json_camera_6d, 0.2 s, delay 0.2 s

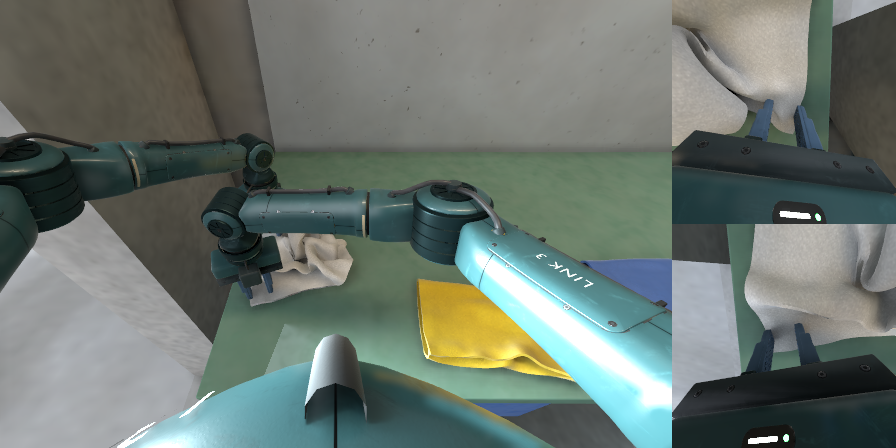R -156 132 533, 0 71 70, 94 -24 25, 30. L -157 11 651, 0 71 71, -92 -28 28, 30. Base. Head 0 45. Camera 1286, 0 -71 -71
{"right": {"position": [-0.156, 0.132, 0.533], "rotation": [-0.347, -0.660, 0.667, 0.938, -0.244, 0.246], "gripper": 0.030}, "left": {"position": [-0.157, 0.011, 0.651], "rotation": [-0.396, 0.650, -0.649, -0.918, -0.277, 0.283], "gripper": 0.030}, "base": [0.000, 0.000, 0.000], "head": [-0.001, 0.787]}

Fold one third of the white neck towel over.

{"right": {"position": [-0.152, 0.133, 0.537], "rotation": [-0.347, -0.659, 0.667, 0.938, -0.250, 0.241], "gripper": 0.021}, "left": {"position": [-0.154, 0.014, 0.652], "rotation": [-0.396, 0.648, -0.651, -0.918, -0.282, 0.278], "gripper": 0.021}, "base": [0.000, 0.000, 0.000], "head": [-0.001, 0.786]}
